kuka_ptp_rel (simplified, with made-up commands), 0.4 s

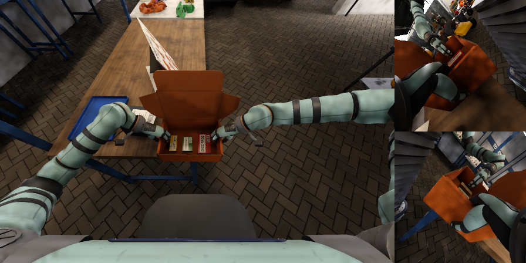R joints 84 63 -102 114 -67 22 122, 397 -93 833, 0 14 -99, 1 99 14, 14, tips 13 26 104, 18 53 105, 4 51 105. L joints 27 45 -23 112 110 -88 -24, 399 145 834, 0 -14 -99, 1 99 -14, 13, tips 13 -25 104, 18 -51 105, 4 -50 106. Torso joints 227. Base. Head 0 50. Camera 143 0 1335, 52 0 -86, 0 -100 0

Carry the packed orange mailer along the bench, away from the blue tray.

R: GRIP(7.4)
R: SET_thumb({thumb_x -0.8, thumb_y 4.1, thumb_z 1.1})
R: SET_index({index_x 0.0, index_y -4.4, index_z 1.1})
R: SET_middle({middle_x 0.0, middle_y 3.1, middle_z 0.2})
L: GRIP(8.0)
L: SET_thumb({thumb_x 0.2, thumb_y -4.1, thumb_z 0.1})
L: SET_index({index_x 0.0, index_y 0.2, index_z 0.2})
L: SET_middle({middle_x 0.0, middle_y -4.2, middle_z -0.7})
